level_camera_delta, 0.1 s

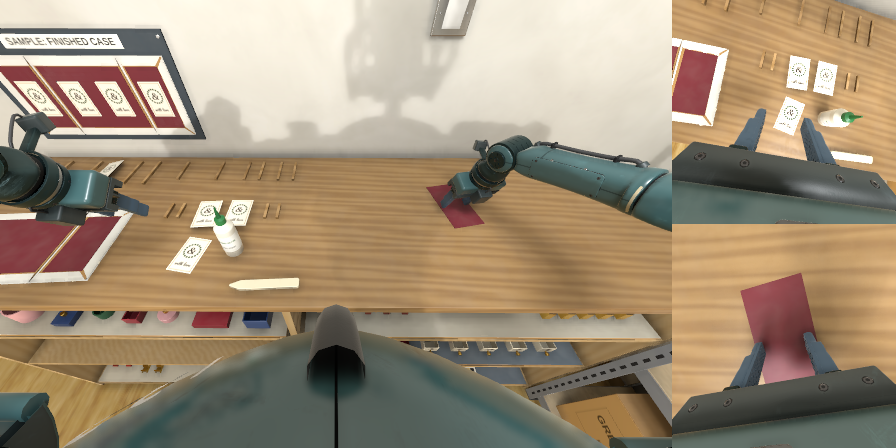R 331 470 507, -6 93 35, 99 0 17, 55. L -375 311 315, -1 86 51, 100 1 1, 50. Base. Head 0 48. Camera 485, 0 74 67, 100 0 0

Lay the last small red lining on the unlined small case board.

R500507469490503499499 L500500500500500500500 B500500500 E500500
